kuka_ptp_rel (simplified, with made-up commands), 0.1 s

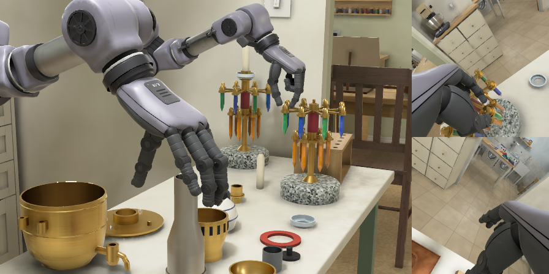R joints 25 25 86 26 -74 -2, 600 -440 270, 0 0 -100, 100 0 0, 96, tips 15 -12 123, 26 105 124, 5 106 125, -16 106 122, -40 102 103. L joints -6 26 123 18 -77 16, 442 362 248, 0 0 -100, -100 -3 0, 9, tips 15 -29 124, 22 -63 125, 5 -44 69, -12 -42 61, -27 -38 55. Torso joints 706. Base. Camera 989 -1107 506, -45 86 -22, 88 47 1

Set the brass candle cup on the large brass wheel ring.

L: PTP_REL {A1 0.27, A2 0.58, A3 0.77, A4 0.45, A5 -0.88, A6 0.55}
L: GRIP(12.3)
L: SET_little({little_x 0.2, little_y 0.5, little_z 1.7})
